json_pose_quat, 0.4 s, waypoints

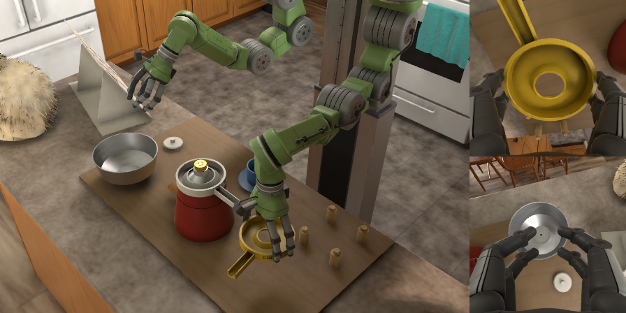R 584 -284 249, 62 -17 -77, -27 -96 0, 30, tips 19 -23 147, 18 22 147, -18 23 147, -18 -23 147. L 630 286 155, 0 1 -100, -26 -97 -1, 123, tips 19 73 146, 18 -66 148, -18 -66 148, -18 71 146. Base. Camera 1249 840 1057, -53 -57 -63, -72 69 -1
{"right": {"position": [0.584, -0.284, 0.249], "rotation": [0.046, 0.932, -0.126, 0.337], "gripper": 0.030, "thumb": [0.019, -0.023, 0.147], "index": [0.018, 0.022, 0.147], "middle": [-0.018, 0.023, 0.147], "ring": [-0.018, -0.023, 0.147]}, "left": {"position": [0.630, 0.286, 0.155], "rotation": [0.003, -0.992, 0.130, -0.002], "gripper": 0.123, "thumb": [0.019, 0.073, 0.146], "index": [0.018, -0.066, 0.148], "middle": [-0.018, -0.066, 0.148], "ring": [-0.018, 0.071, 0.146]}, "base": [0.000, 0.000, 0.000]}

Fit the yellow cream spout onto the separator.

{"right": {"position": [0.584, -0.285, 0.250], "thumb": [0.019, -0.024, 0.147], "index": [0.018, 0.023, 0.147], "ring": [-0.018, -0.022, 0.147]}, "left": {"position": [0.628, 0.261, 0.203], "rotation": [0.003, -0.994, -0.113, -0.001], "gripper": 0.108, "thumb": [0.018, 0.068, 0.148], "index": [0.018, -0.049, 0.151], "middle": [-0.018, -0.050, 0.152], "ring": [-0.018, 0.050, 0.151]}}
